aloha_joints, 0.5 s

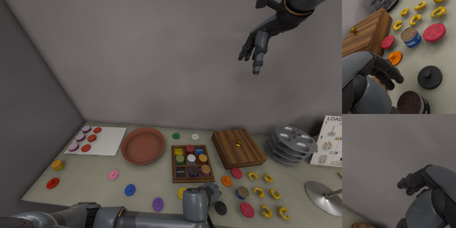R joints 85 70 -40 89 -103 96 -145, 577 -187 578, 0 0 -100, 100 0 0, 96, tips 17 -13 122, 29 106 123, 6 107 125, -18 107 121. L joints 14 19 -80 113 -8 -68 44, 303 -133 72, 0 0 -100, -71 71 0, 61, tips 17 -8 124, 27 -86 125, 6 -86 125, -13 -41 66. Torso joints 813. Base. Camera 133 11 725, 73 10 -67, 14 -99 0
[0.249, 0.335, -1.389, 1.974, -0.138, -1.189, 0.774, 0.64, 0.017, -0.008, 0.124, 0.027, -0.086, 0.125, 0.006, -0.086, 0.125, -0.013, -0.041, 0.066, 1.477, 1.221, -0.697, 1.555, -1.793, 1.673, -2.532, 1.00, 0.017, -0.013, 0.122, 0.029, 0.106, 0.123, 0.006, 0.107, 0.125, -0.018, 0.107, 0.121, 0.813, 0.000, 0.000, 0.000]

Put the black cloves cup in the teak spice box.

[0.234, 0.332, -1.398, 1.900, -0.162, -1.117, 0.791, 0.51, 0.017, -0.017, 0.123, 0.027, -0.080, 0.124, 0.006, -0.080, 0.124, -0.013, -0.041, 0.066, 1.477, 1.222, -0.697, 1.555, -1.793, 1.673, -2.532, 1.00, 0.017, -0.013, 0.122, 0.029, 0.106, 0.124, 0.006, 0.107, 0.125, -0.018, 0.107, 0.121, 0.813, 0.000, 0.000, 0.000]
